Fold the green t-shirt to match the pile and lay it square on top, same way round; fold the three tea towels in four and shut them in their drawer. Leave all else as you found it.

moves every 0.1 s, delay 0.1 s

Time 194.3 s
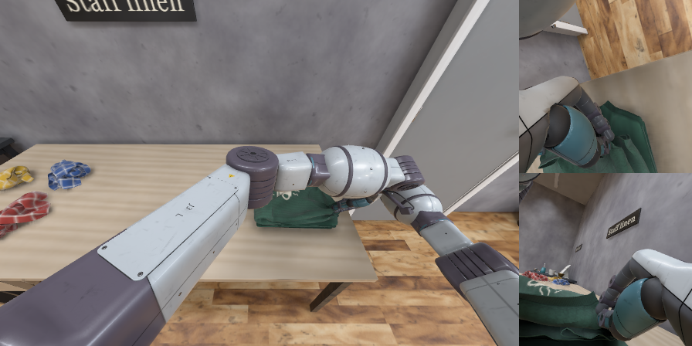C543 R574641395419559499445425537000t522554651i531565653m507565653e625609282 L576641351421561502445431453000t518444650i528431655m506431654e494569322 E500543

R498497502t500504498i499498498m499503500 L498497498t504499499i501506497m500501498
R498497501t499494502i500503501m499505502 L498497499t503508503i500500499m500500499
R498497501t499489502i501507501m499509502 L498497499t502514503i498495500m500496500
R498498501t500484502i501511501m500512502 L498497498t503518503i499491500m500492500
Rt500486500i500511500m500511500 Lt501516501i499488500m500490500
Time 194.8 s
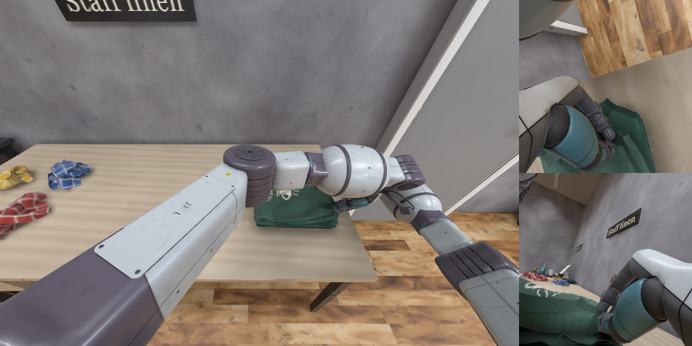C543 R572639396419559499445425537010t521543653i530573654m506574655e625609282 L575639350421561502445431453010t521457653i530427654m506426654e493568323 E500543

Rt500492500i500507500 Lt500508500i500492500
Rm500502500 Li500497500
Lt500499500
hold
hold
R509499502500500499500 L506499500500500499500
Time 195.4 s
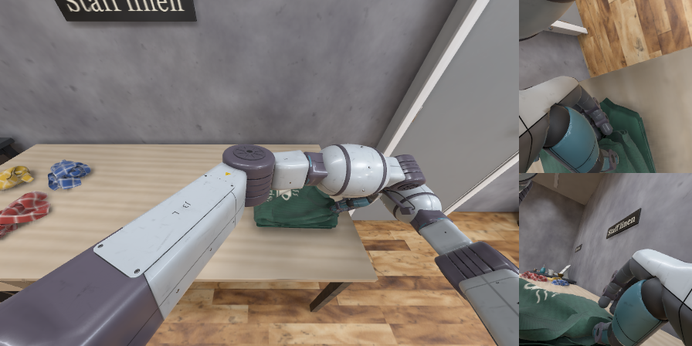C543 R572639396419559499445425537025t521535653i530580654m506580655e625609282 L575639350421561502445431453024t522465654i530420654m506420654e493568323 E500543

R518498503 L513498501499500497500
R524496501500501498500 L516495501499500495500
R525494498499501496500 L515492501501499493500
R522483496497503492500e525484487 L509484500503497490500e487492507
R516474493495505489500e535479477 L503477500505495487500
